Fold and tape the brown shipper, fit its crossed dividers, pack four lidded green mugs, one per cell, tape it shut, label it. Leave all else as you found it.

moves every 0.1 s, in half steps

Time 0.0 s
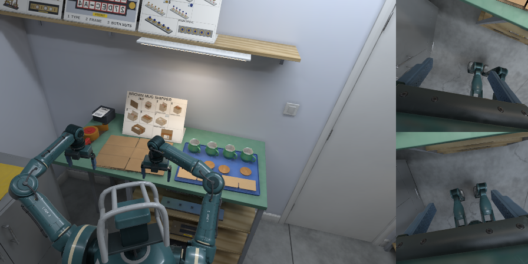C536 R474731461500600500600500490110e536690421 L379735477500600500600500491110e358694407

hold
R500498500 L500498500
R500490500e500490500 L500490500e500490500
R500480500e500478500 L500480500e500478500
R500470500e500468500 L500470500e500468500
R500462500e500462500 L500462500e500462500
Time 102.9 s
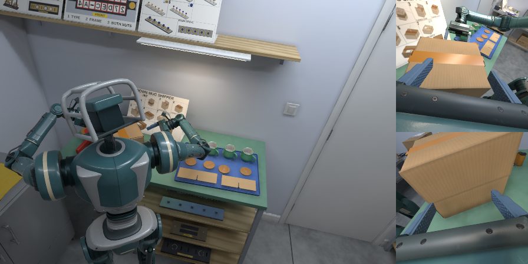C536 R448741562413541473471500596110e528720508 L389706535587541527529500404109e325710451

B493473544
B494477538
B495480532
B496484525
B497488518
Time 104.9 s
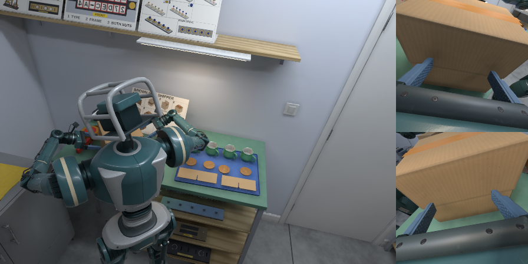C536 R440741565418541459456500590110e527720524 L381741536582541540544500410109e344722438

hold
L498500500
hold
R488500498500498500500 L511500504500498500500
R465500490500496500500 L531500509500494500500
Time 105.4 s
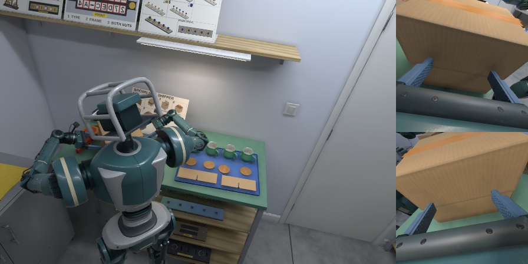C536 R438741564419541459455500589110e526721525 L383741536581541541545501411109e344722438

R458500487500494500500 L538500513
R473500491 L525500510
R485500493 L517498507
R484500489 L521498508500500498500
R482500489
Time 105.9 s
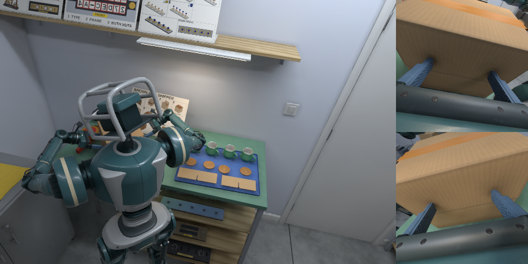C536 R435741563420542457453500588110e523721526 L385741537580542543547500412109e345723439

hold
hold
hold
R482490487 L523488508
R480472486 L523470508
R480458486492500499500 L525454508493500493500
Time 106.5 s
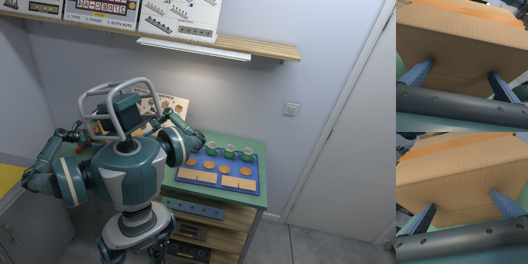C536 R434738563420542457453500588110e523721526 L385738537580542543547500412109e344722439

R480452486479498492500 L527450507482500487500
R482454487467498488500 L529450507473498481500
R484458487464500486500 L531454507468498476500
R484462487462500485500 L533458508468498474500
R486464487462500487500 L534462506470498475500
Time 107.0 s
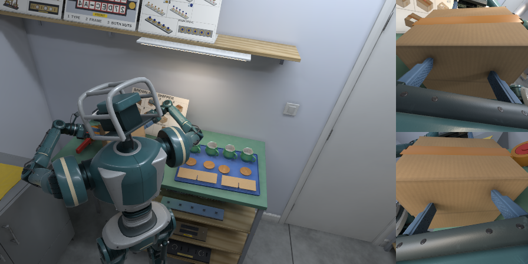C536 R435726563425538445455532583110e518716531 L387727537587537533546469417109e344717444

R488472486461502489500 L535470506470496475500
R491480484463502490500 L538478504470496475500
R492488485463502490500 L540484505470494475500
R492492485463504490500 L540490505470494475500
R492496485461506489500 L540494505472492475500
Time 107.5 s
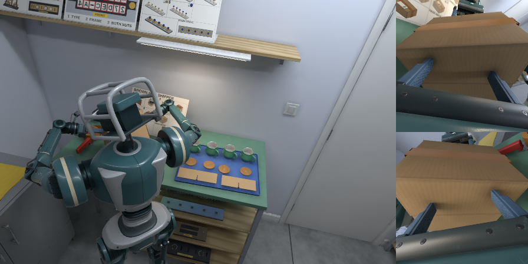C536 R438722563427526437462562569110e515715532 L390722536592526528538438431109e346717446

R494500485463506490500 L542498503472492475500
R497506483464506488500 L544502503472490475500
R496508485464508488500 L544506503472490475500
R496514485464510488500 L544512501472490475500
R499516484464510488500 L546514502472490475500
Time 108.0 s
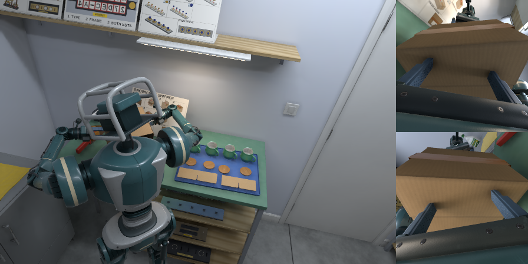C536 R442724562424512435473584547110e517717531 L395724535594512532527416454109e348723443

R499520484466510488500 L547516500471488477500
R499524484466510486500 L547520500471488477500
R501528482466510484500 L547526500471488477500
R501532482466512484500 L549528500471488477500
R503530484468512484500 L549526498471488479500
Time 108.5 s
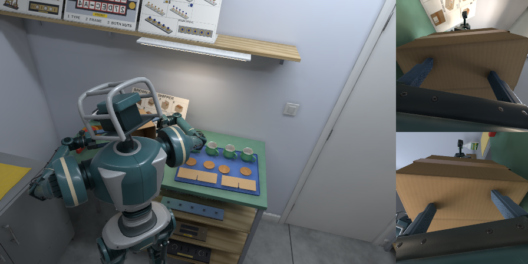C536 R447730561418502442488597520110e524721526 L400731534590502543512403480109e351731436

R503528484468512484500 L549522498471488481500
R503520482469512482500 L547514498471488481500
R503512482469512480500 L545506498469486479500
R503504480469510480500 L545498500469486480500
R505502481471510479500 L544494501469486480500
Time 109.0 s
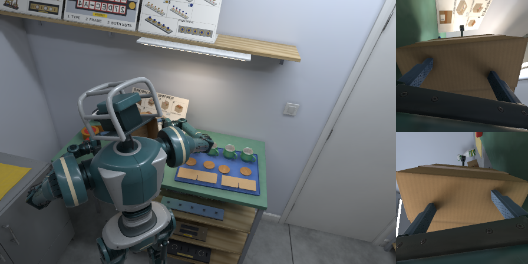C536 R453733560412499453504600492110e533721520 L407734533584501555496400508109e351736428

R505502483471510479500 L545494500470486483500
R505502483471510477500 L545494498469486482500
R503502482471510477500 L543494499469486482500
R503502482472512475500 L543494499469486482500
R503502482472510475500 L543494499468486484500
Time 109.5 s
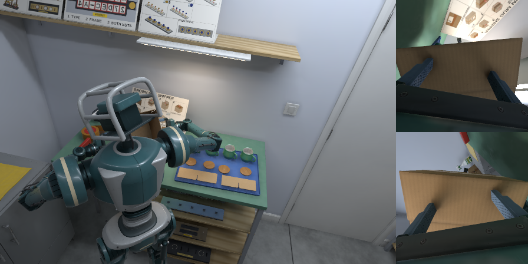C536 R459733559407506463520591465110e544714516 L412734531576508565480409535109e346733424

R503502482472508475500 L545492500466488484500
R503504482472508475500 L542492501466490484500
R501504482472506473500 L540494501466490484500
R499504482472506473500 L540494501466490484500
R499502482472504473500 L538494502466492484500
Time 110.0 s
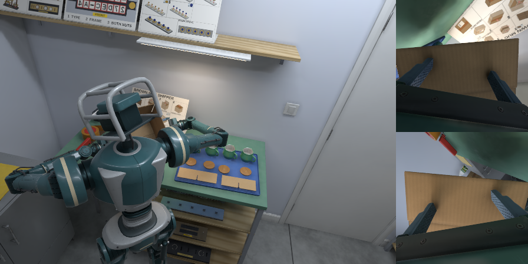C536 R464733559407520468535573442110e551703514 L418734529570520568465427558109e336715431

R499506480472502475500 L534498504466492484500
R497514479472502475500 L534508506464492484500
R497524481470502475500 L532516505464494484500
R495530483470500475500 L529524507464494484500
R493534483470500475500 L527530507464494484500
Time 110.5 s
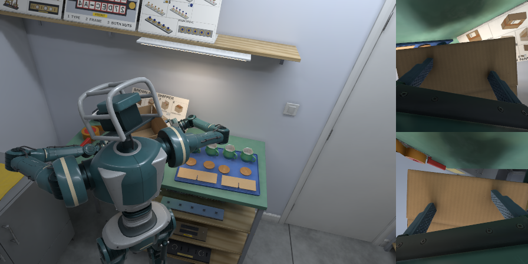C536 R468738558412533465547546425110e552699515 L422739528569533564453454575109e334695442

R493536483470498475500 L527530507466494484500
R491534484470498477500 L527530507467496482500
R488534486469498479500 L527530507467498480500
R486526485474498483500 L525522506474500483500
R482514485 L521510506487500492500
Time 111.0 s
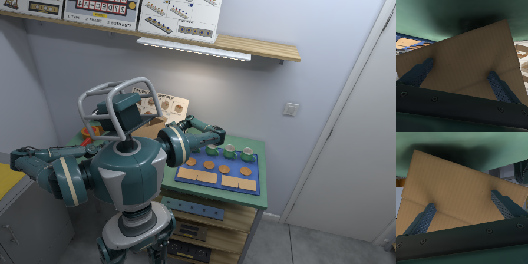C536 R470746558420541456554517417110e548703518 L423747528573540556446483583109e336697445

hold
L521496508
hold
hold
hold
R480510486490500498500 L521504508495500493500
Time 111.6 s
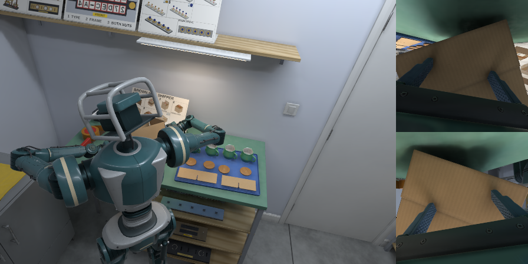C536 R470746558420541456554516417110e548704518 L424747527573541555446484583109e337697445

R482524487478498488500 L523518508482500485500
R480540486476498488500 L521536508478500484500
R480554486483498493500 L521548508486500489500
R480554484 L521548508493500493500
R480544484 L523538508499500496500
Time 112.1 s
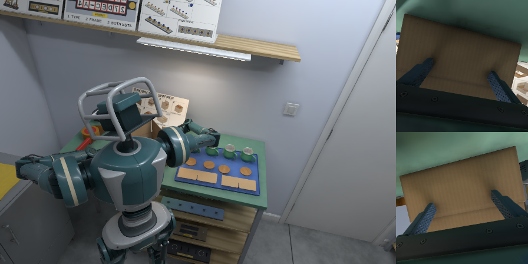C536 R470757558424542450555500416110e542710520 L424757527576541550445500584109e339708444

R480528484498500502500 L521524508
hold
hold
hold
R480502488
hold
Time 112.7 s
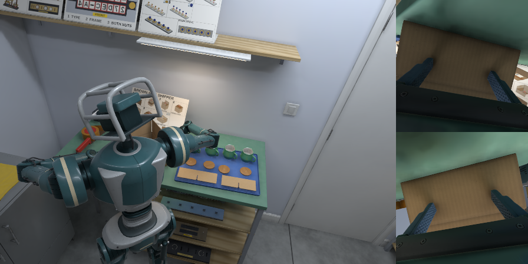C536 R470760558424542450555500416110e541712520 L424760527576541550445501584109e340711443

L521500510
R487500492 L513498504
R502498502 L499496494
R518488511500498502482 L482484485502500500460
R535470520 L465470480502500500460
R542448513511488506500 L458446485509510508460
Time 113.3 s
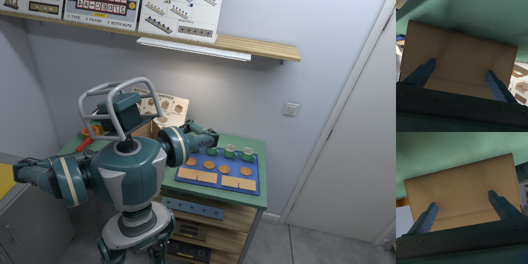C536 R473757560424541449556500417095e541711521 L420756525576540550445500584095e337709439

R547432496530468515500 L454428494523524518460
R548426478543454522500 L450416506536536526460
R548426468547450524500 L449416512540540529460e486458500
R549426462545448524500 L450416518537540531462e491456507
R549428460545448522500 L450416520537540531500e496460511
